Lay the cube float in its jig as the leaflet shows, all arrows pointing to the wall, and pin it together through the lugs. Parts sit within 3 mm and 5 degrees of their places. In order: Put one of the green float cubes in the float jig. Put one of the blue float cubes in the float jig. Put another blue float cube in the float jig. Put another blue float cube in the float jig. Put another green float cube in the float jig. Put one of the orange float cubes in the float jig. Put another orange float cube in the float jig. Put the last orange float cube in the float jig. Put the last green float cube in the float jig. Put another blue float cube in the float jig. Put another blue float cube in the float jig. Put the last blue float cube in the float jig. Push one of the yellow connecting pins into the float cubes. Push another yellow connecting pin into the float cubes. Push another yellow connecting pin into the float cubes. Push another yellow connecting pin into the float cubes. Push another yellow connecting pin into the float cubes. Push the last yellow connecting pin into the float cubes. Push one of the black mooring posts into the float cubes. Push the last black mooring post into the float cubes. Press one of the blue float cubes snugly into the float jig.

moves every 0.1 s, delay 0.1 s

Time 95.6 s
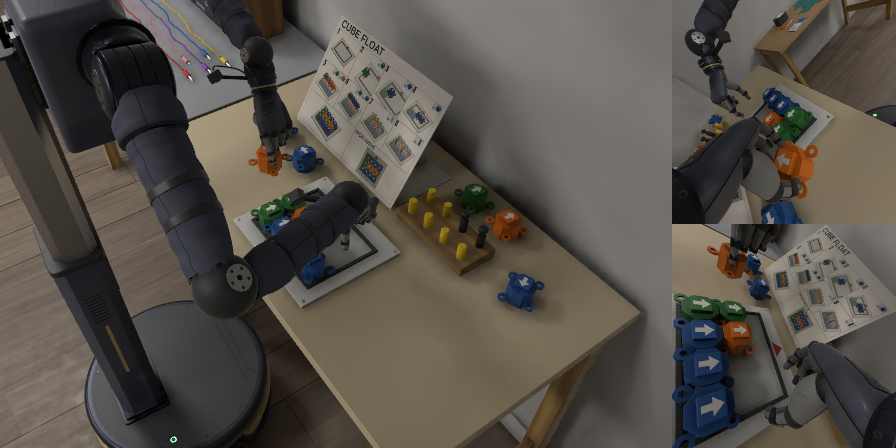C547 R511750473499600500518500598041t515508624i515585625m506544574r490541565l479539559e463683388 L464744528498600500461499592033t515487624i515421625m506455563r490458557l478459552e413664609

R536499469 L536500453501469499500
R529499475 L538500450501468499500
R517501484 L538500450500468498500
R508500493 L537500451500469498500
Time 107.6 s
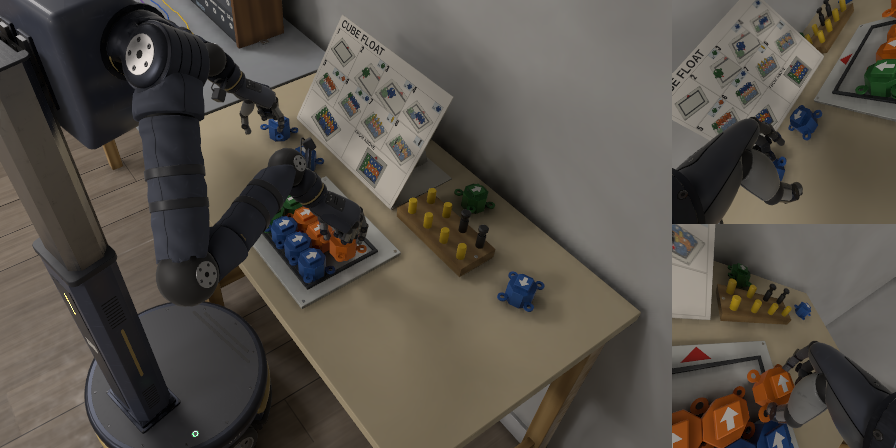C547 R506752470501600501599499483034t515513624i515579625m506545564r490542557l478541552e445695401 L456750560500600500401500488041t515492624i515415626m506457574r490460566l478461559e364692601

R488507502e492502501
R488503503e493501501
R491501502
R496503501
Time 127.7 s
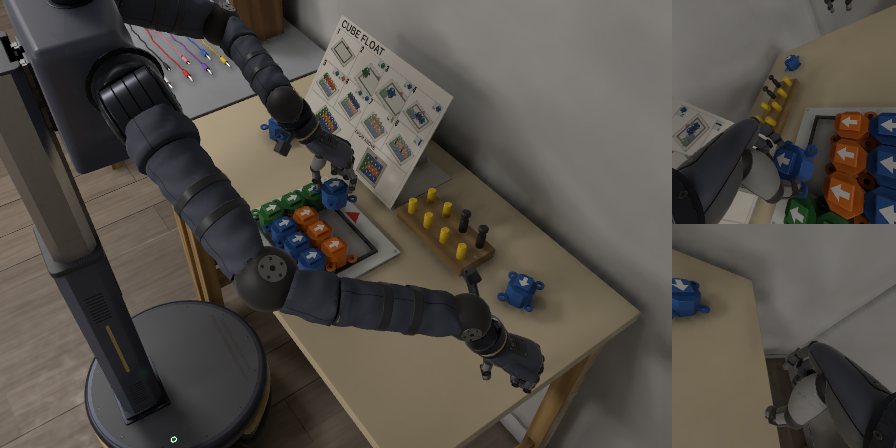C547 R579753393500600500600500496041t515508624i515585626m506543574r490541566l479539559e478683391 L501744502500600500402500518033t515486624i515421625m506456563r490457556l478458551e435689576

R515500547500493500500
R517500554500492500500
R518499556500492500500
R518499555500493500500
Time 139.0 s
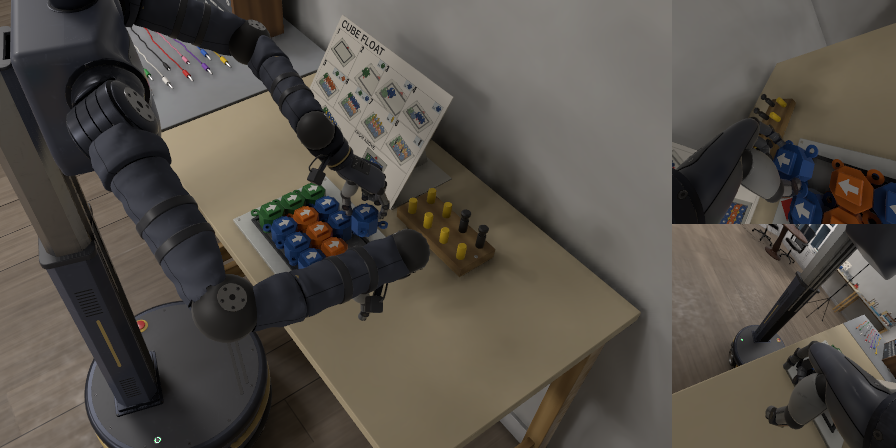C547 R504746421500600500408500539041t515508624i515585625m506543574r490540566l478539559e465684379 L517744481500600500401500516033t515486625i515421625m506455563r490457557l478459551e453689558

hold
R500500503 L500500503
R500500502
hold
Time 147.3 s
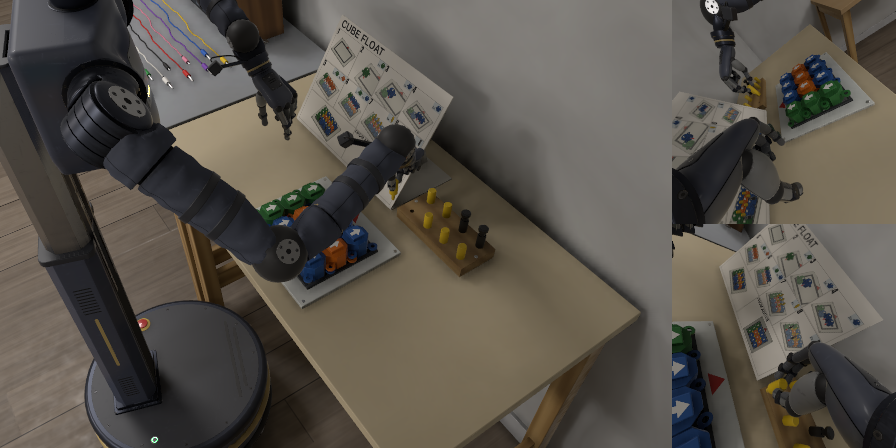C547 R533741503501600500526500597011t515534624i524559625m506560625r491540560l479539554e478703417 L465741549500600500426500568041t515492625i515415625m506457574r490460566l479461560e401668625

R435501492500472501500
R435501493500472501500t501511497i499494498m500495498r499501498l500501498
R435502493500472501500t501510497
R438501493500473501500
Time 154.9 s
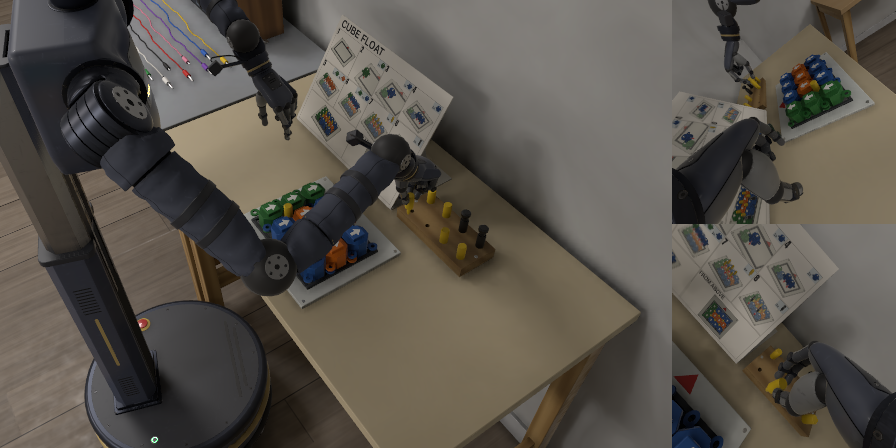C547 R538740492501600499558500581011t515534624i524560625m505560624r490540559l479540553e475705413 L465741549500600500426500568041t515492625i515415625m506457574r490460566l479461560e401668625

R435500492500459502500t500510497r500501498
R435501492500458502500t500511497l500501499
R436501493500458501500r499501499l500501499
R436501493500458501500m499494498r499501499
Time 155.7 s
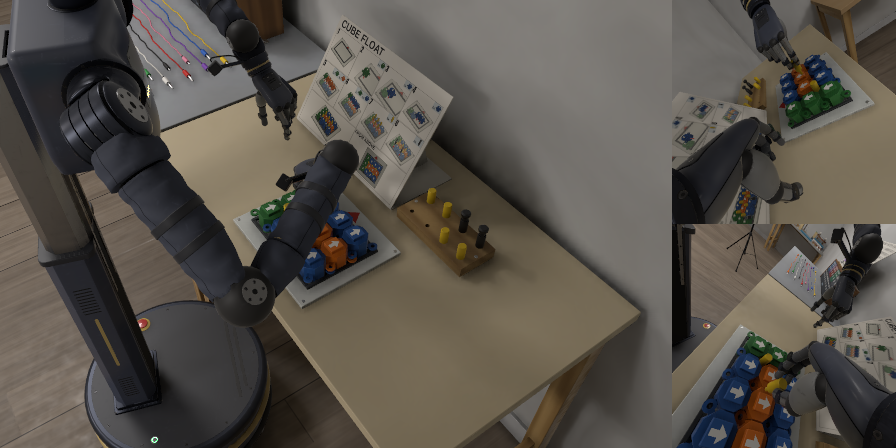C547 R486740485501600500449501586011t515534624i524560625m506560625r490542556l478542551e467702396 L465741548500600500426500568041t515492625i515415625m506457574r490460566l479461560e401668625

R492502499500495501500
R498501500
Rt501509497m500495498r500501500
R500500500500500501500
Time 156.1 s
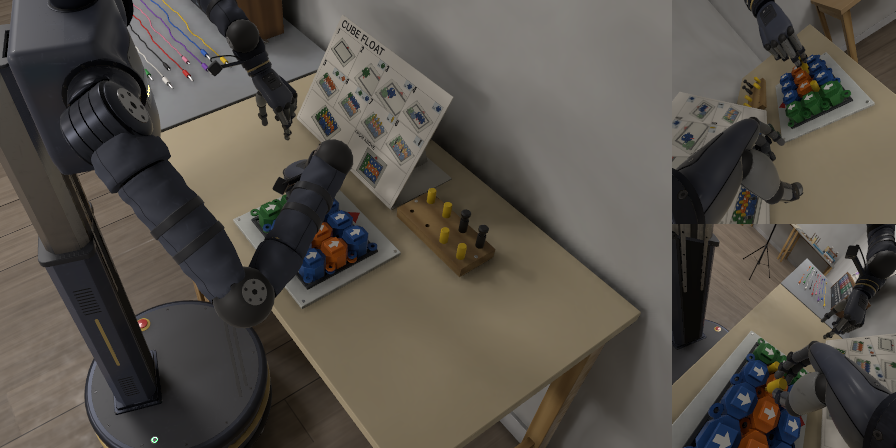C547 R483741485500600500443500582011t515534624i524560625m506560625r490542556l478542551e467702396 L465741548500600500426500568041t515492625i515415625m506457574r490460566l479461560e401668625

hold
hold
Rt501511497
Ri498494499m500494498
hold
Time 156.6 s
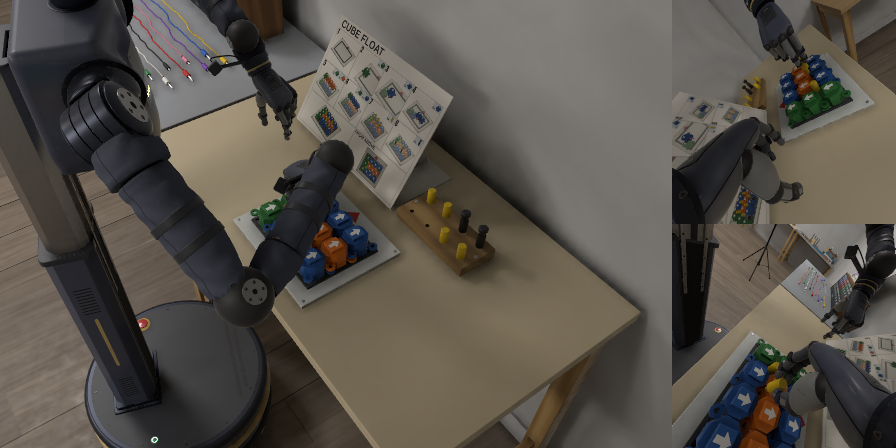C547 R483741485500600500443500582011t515534624i524560625m506560625r490543556l478542551e467702396 L465741548500600500426500568041t515492625i515415625m506457574r490460566l479461560e401668625

hold
R500506500501500498500
R499512499502500497500t500509497i499496498m500495497
R499515499502500497500t500508498m500496498
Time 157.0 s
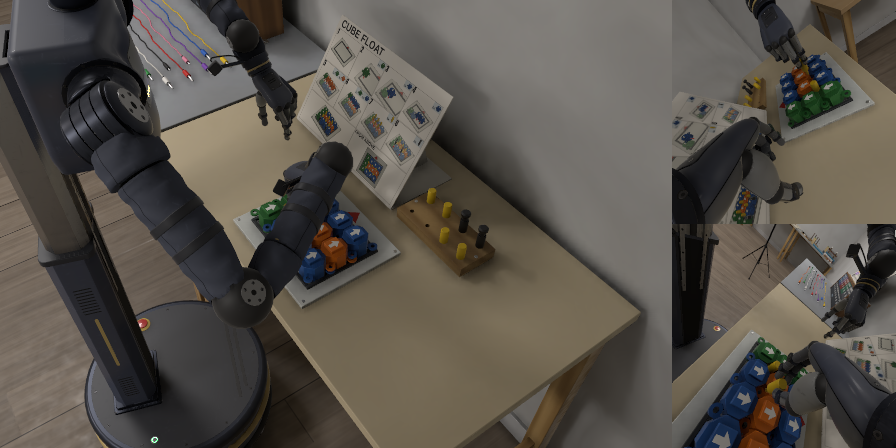C547 R483743485501600501443500582011t515534624i523560625m506560625r490543556l478542551e466702396 L465741549500600500426500568041t515492625i515415625m506457574r490460566l479461560e401668625

R500516499t500507498i500497499
R500514500t500508498i500496499
R500510500t500510497m500495498
R500511500
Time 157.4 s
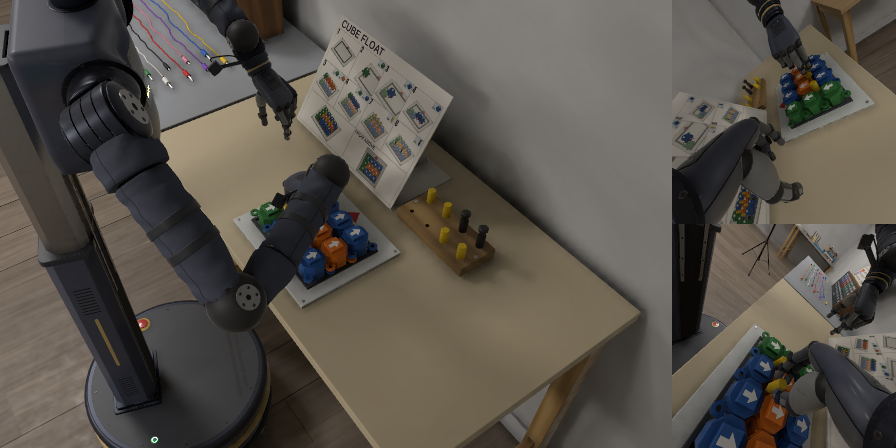C547 R483749485503600502443500582012t515533624i524560625m506560625r490543556l478542551e464704395 L465741548500600500426500568041t515492625i515415625m506457574r490460566l479461560e401668625

R500512500t500509497i499496499
R499510500
R500507500
R500504500
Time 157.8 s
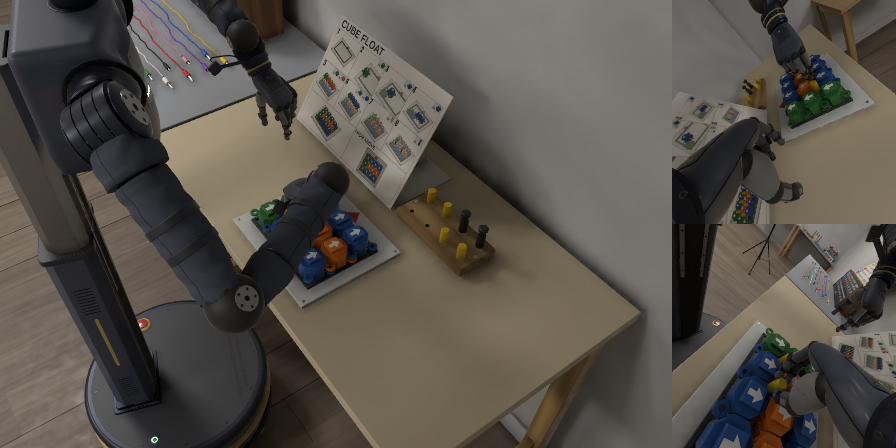C547 R483753485503600502443500582011t515533624i524560625m506560625r490543556l478542551e463705396 L465741548500600500426500568041t515492625i515415625m506457574r490460566l479461560e401668625

hold
hold
R501501499t501507498i499497499m500496498
Rt500503500i500499500m500499500
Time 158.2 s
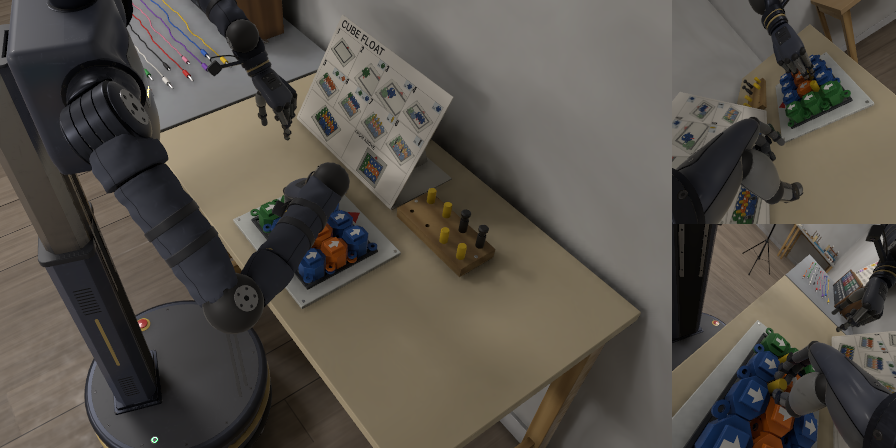C547 R483754485503600503443500582011t515533624i524559625m506560625r490543556l478542551e463705396 L465741549500600500426500568041t515492625i515415625m506457574r490460566l479461560e401668625

R500500499t500499500i500501500m500501500
R500499499t500498500i500502500m500502500
R500496500499500502500t500497500i500504500m500504500
R500492501497500503500t500496500i500504500m500504500
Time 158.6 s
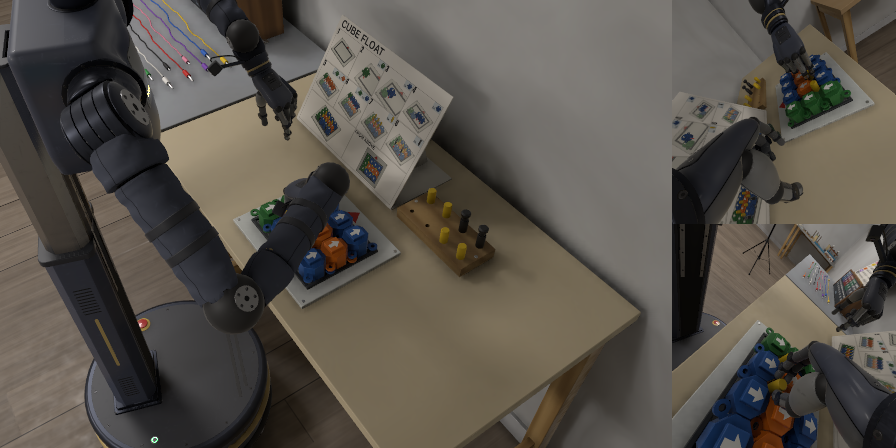C547 R483753484503600502443500582015t515531624i524561625m506562625r490543556l478542551e463705395 L465741548500600500426500568041t515492625i515415625m506457574r490460566l479461560e401668625

R501488501498500502500t500494500i500507500m500507500r500499502l501498502
R502485501499501501500r500498506l500499503
R510489504500506500500r500499505l501498506
R520496507500512500500i500502500r500499503l500499504
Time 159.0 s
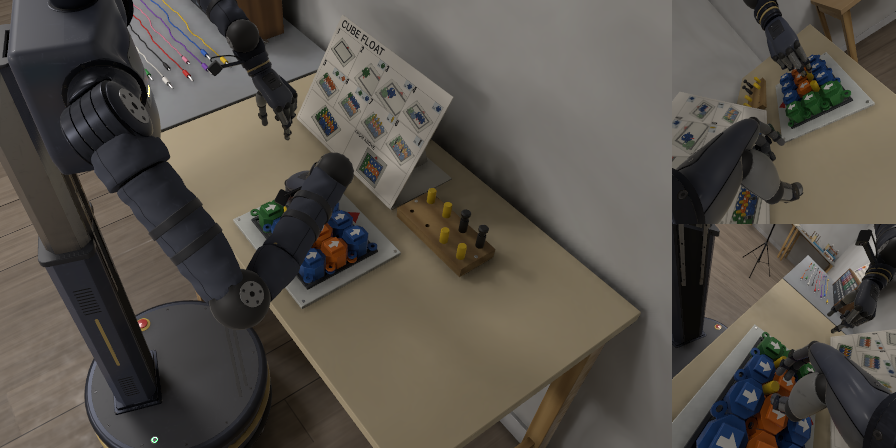C547 R483749485500600500443500582027t515526624i524567625m506568625r490541558l478540553e465704397 L465741549500600500426500568041t515492625i515415625m506457574r490460566l479461560e401668625

R534499512500521500500r500500502
R545500518500528500500r500500502l500500502
R551500520500531500500r500500502
R554499521500532499500r500500502
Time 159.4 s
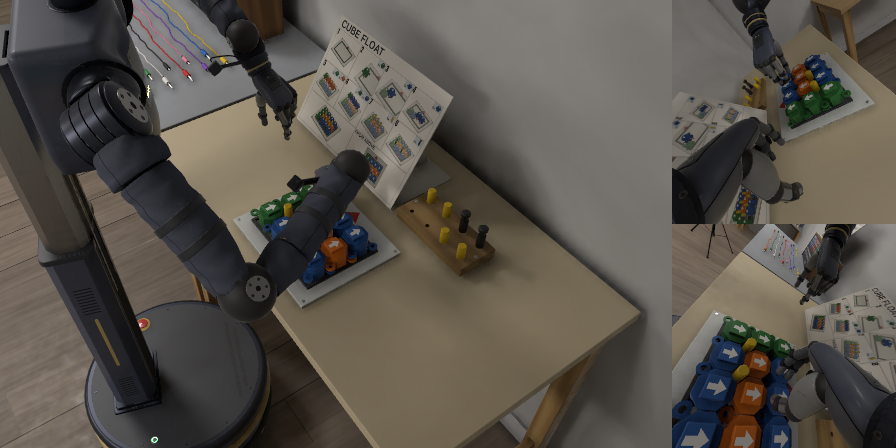C547 R500748491499600499476500597029t515525624i524569625m506569625r490541563l478539557e467705401 L465741548500600500426500568041t515492625i515415625m506457574r490460566l479461560e401668625

R554499521500533499500r500500502l501500502
R554500520501534499500r500500502
R554500520501534498500
R554500521500533499500r500499501
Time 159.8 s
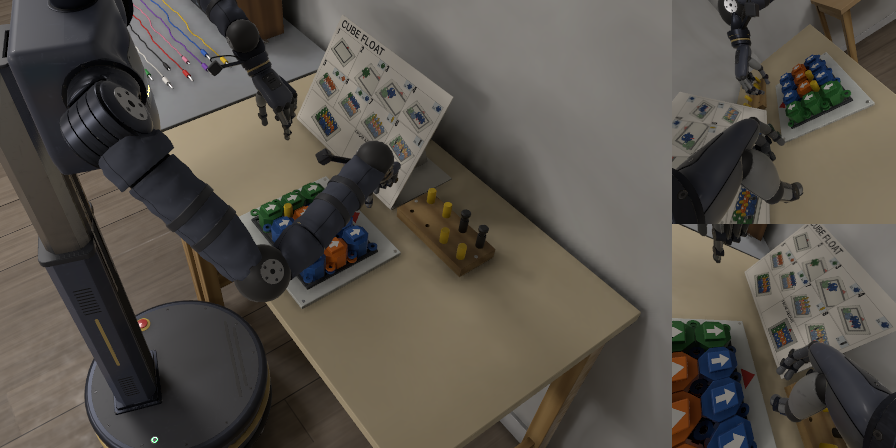C547 R520748499499600500519500598030t515525624i524569625m506569625r490541565l479539559e472707412 L465741549500600500426500568041t515492625i515415625m506457574r490460566l479461560e401668625

R555499521500533499500
R554500521500533498500
R547501518499529498500
R539502515500525499500
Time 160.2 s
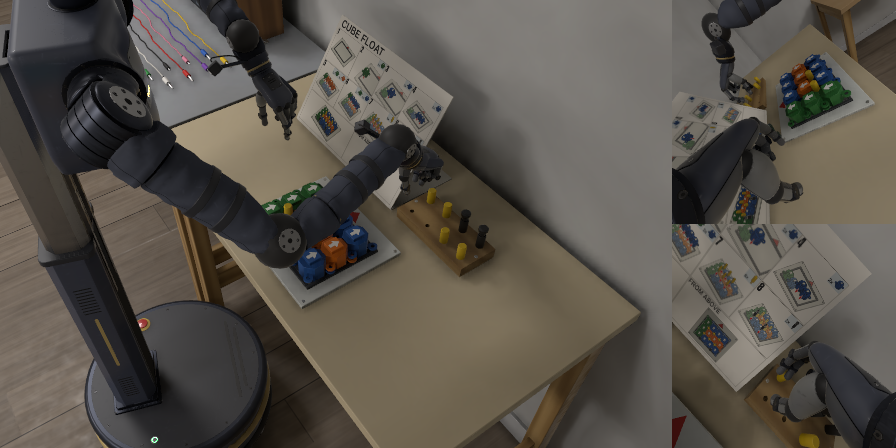C547 R547748509499600500568501573030t515525624i524569625m506569625r490540566l479539560e478706429 L465741549500600500426500568041t515492625i515415625m506457574r490460566l479461560e401668625

R526503510500517499500
R513503505499508499500
R505501501500503498500
hold
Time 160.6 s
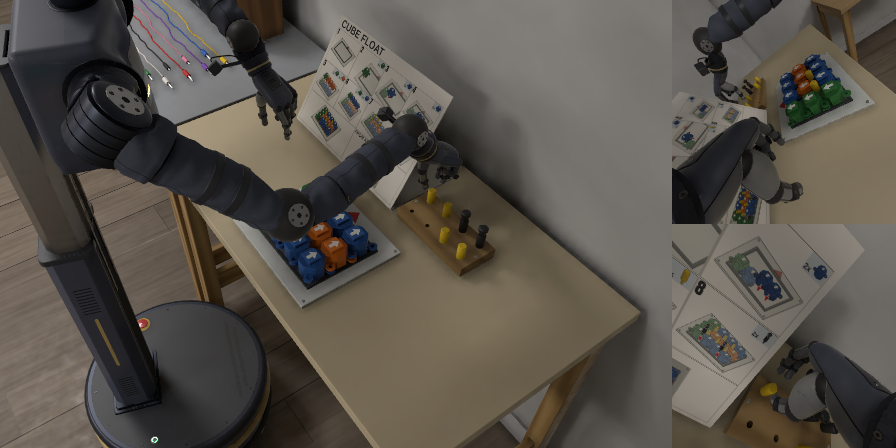C547 R556749513499600500582501558030t515525624i524569625m506569625r490540566l479539560e481703442 L465741549500600500426500568041t515492625i515415625m506457574r490460566l479461560e401668625

hold
hold
hold
R500506500t500502500i500499500m500499500
R500511499500500501500t501506499i499497499m500497499r500500498l500500499
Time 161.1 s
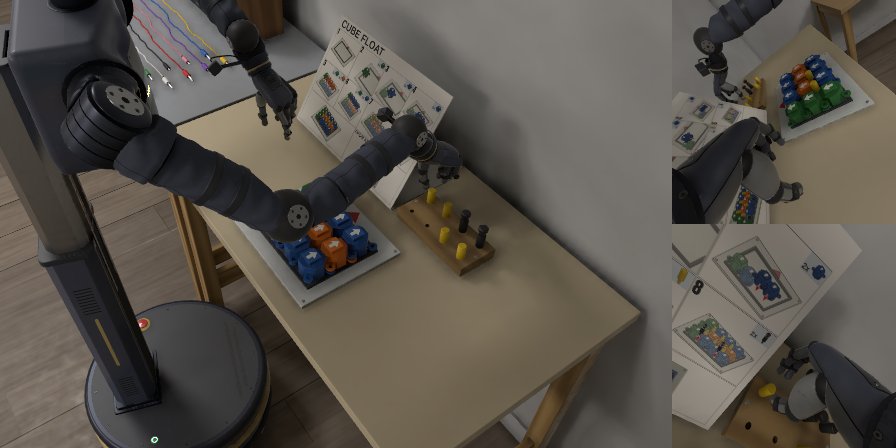C547 R557749513501600500582499557030t515525624i524569625m506569625r490540566l479539560e481704441 L465741549500600500426500568041t515492625i515415625m506457574r490460566l479461560e401668625

R499515499t500501500i500498500m500498500r500501500l500499500
R500517500t500504500i500498500m500498500r500500499l500500499
R500514500t500500501m500498501r500500501l500500501
R500507501t500503500i500496500m500496500
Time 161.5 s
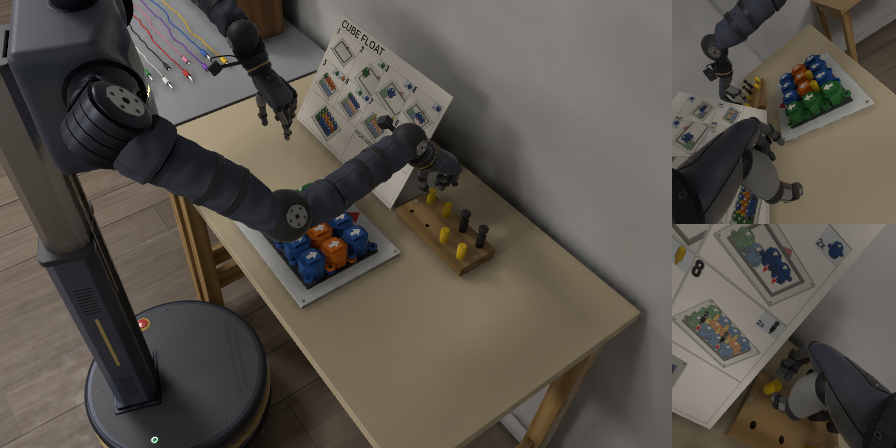C547 R557755512500600500582500557024t515528624i524567625m506567625r490540565l479539559e480705443 L465741548500600500426500568041t515492625i515415625m506457574r490460566l479461560e401668625

R499503500t500504500m500496500
Ri500496500m500495500
Rt500504500i500496500m500496500
R501499500t500501500i500498500m500499500
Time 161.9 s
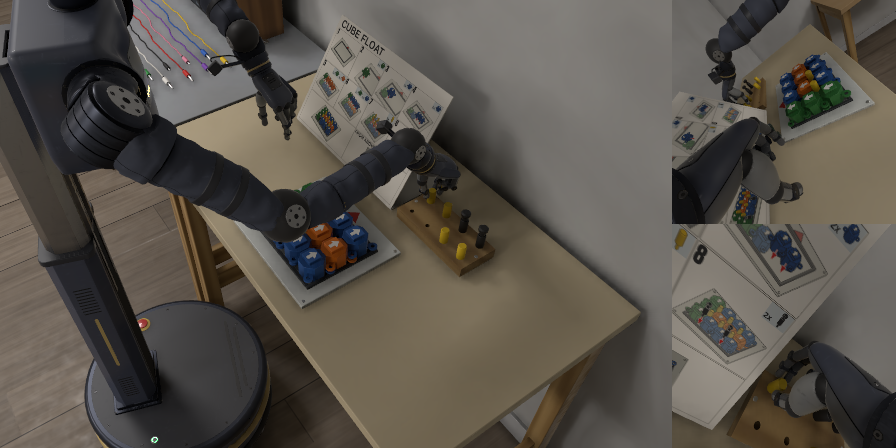C547 R556757513500600500582500557016t515532624i524563625m506562625r490540566l479539560e479705443 L465741549500600500426500568041t515492625i515415625m506457574r490460566l479461560e401668625

Rt500505499m500498499r500500499l500500499
R500499500t501510497i499497499m500496498r500500497l501500497
R500495500t501511497
R499488499t501511497i499494498m500494498r500500497
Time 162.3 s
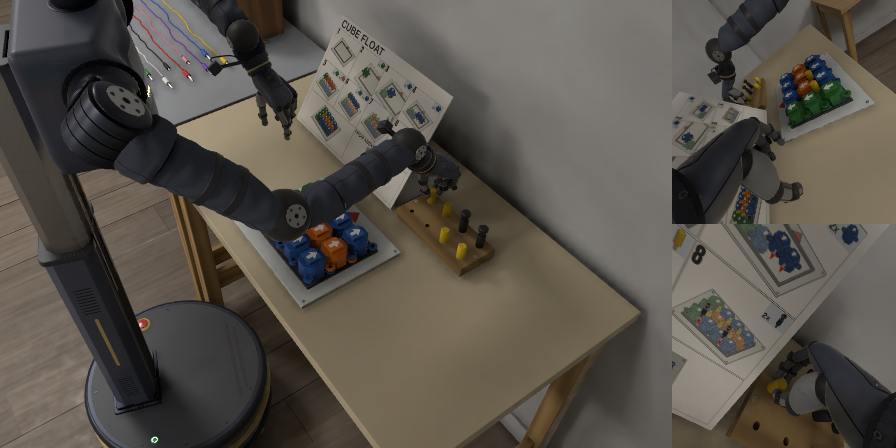C547 R557757513500600500582500557014t515533624i524562625m506561625r490540566l478539560e479705443 L465741549500600500426500568041t515492625i515415625m506457574r490460566l479461560e401668625

R497476498r500500497l501500497
R492467495
R480467488r500500497e499501474
R466474480r500500497l500500498
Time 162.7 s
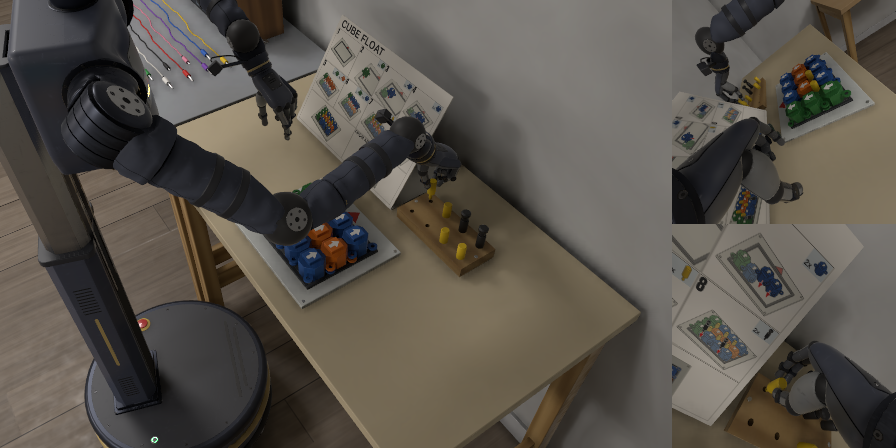C547 R556750512500600500582500557012t516534624i524561625m506561625r490540562l479539556e480705440 L465741549500600500426500568041t515492625i515415625m506457574r490460566l479461560e401668625

R456485474
R450495470r500501497l500500498
R448500469
R448501469
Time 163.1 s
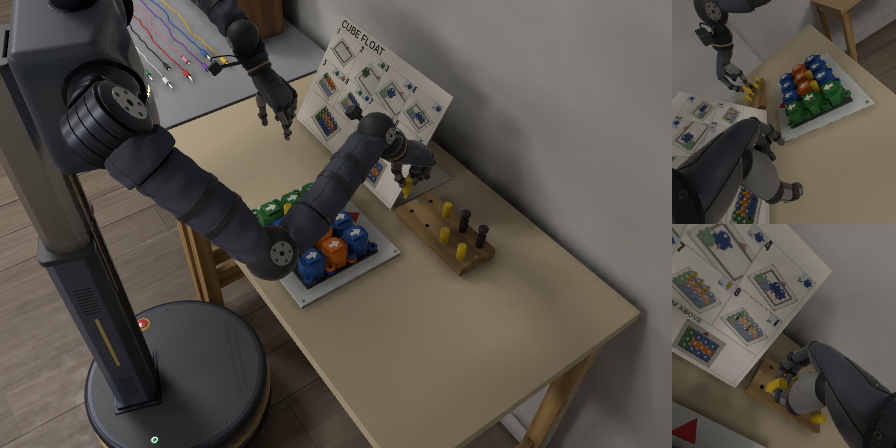C547 R540740503501600500582499557012t516534624i524561625m506560625r490540559l479539553e473710422 L465741548500600500426500568041t515492625i515415625m506457574r490460566l479461560e401668625

R448501470499500501500t500509497i499495499r499501499l500501499
R448501470
R448501469
R448501469m500495498r500502499l500501499
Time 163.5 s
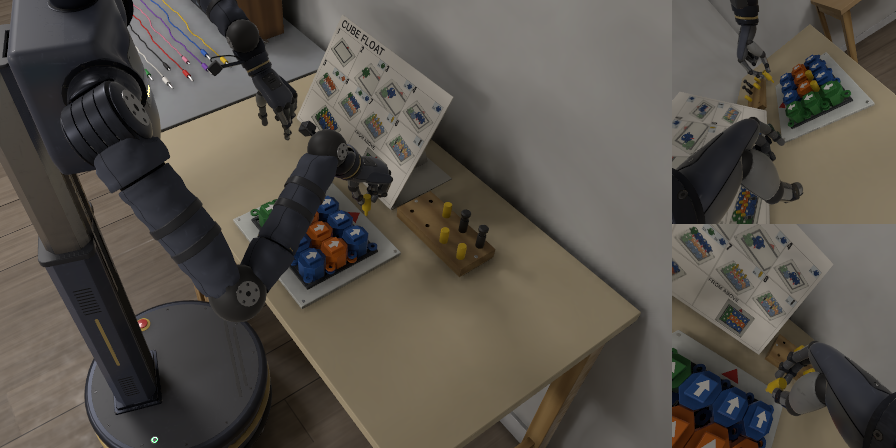C547 R515740488501600500582499557012t515534624i524561625m506560625r490541557l479540552e460713404 L465741549500600500426500568041t515492625i515415625m506457574r490460566l479461560e401668625

R453501472t500508497i499496498e472489461
R460502477i499496499l500501499e476487467
R474502485t501508498e484490479
R487502492t501511497i499495499
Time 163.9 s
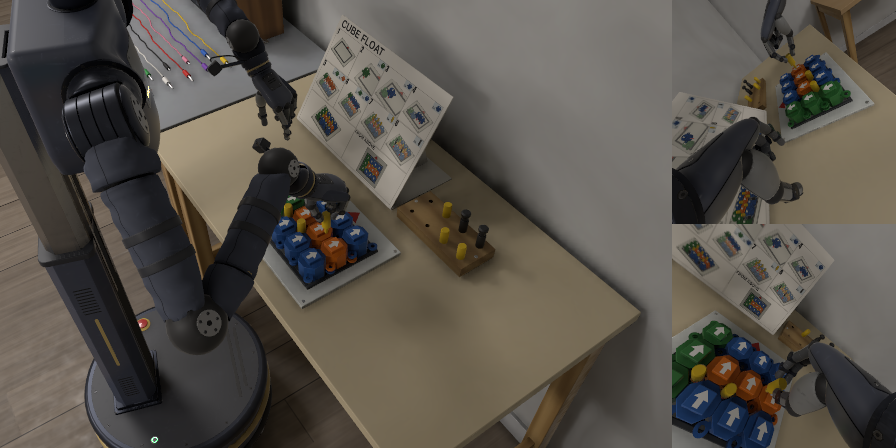C547 R494740476501600500582499557012t515534624i523561625m506560625r490543556l478541551e448709387 L465741548500600500426500568041t515492625i515415625m506457574r490460566l479461560e401668625

R495502497t501513496i499494498m499494497
Rt501512496
Rt501511497i499495498m500494498
R500500500m500495498
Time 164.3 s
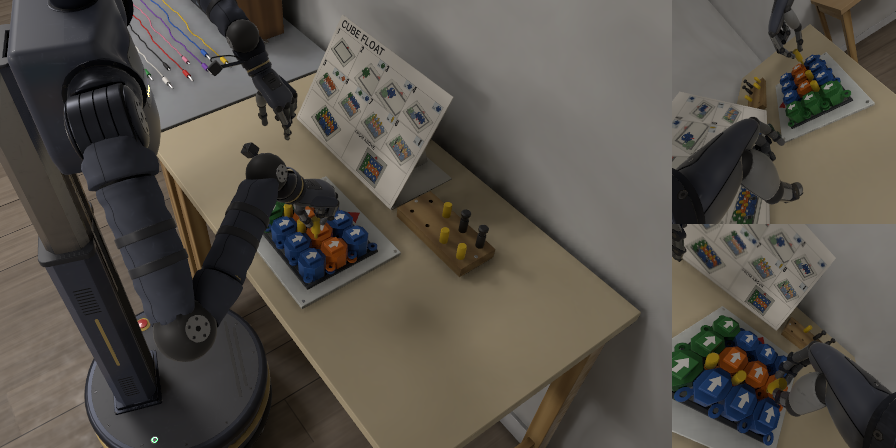C547 R491741474500600500582500557011t515534624i523561625m506560625r490543556l478542551e445707384 L465741549500600500426500568041t515492625i515415625m506457574r490460566l479461560e401668625

hold
hold
Rt501510497
hold
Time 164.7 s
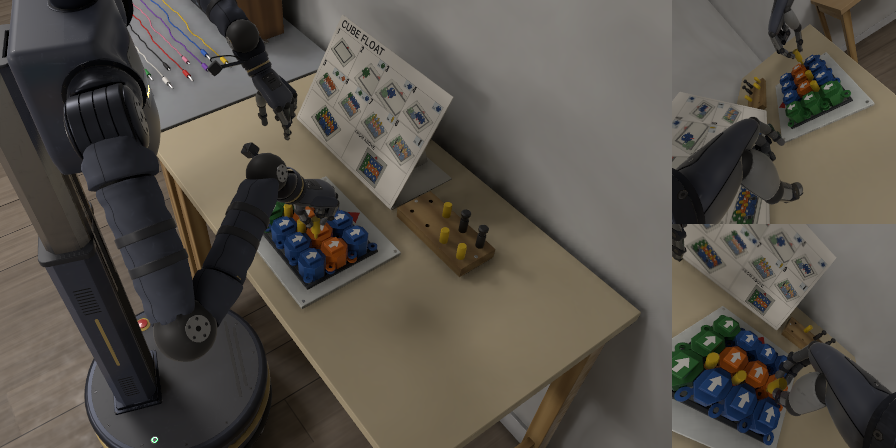C547 R491741474500600499582500557011t515534624i523561625m506560625r490543556l478542551e445707384 L465741549500600500426500568041t515492625i515415625m506457574r490460566l479461560e401668625

hold
R499506498502500500500t501509497
R499513497504500499500m500496498
R499517497503500499500
R499517499t500510497
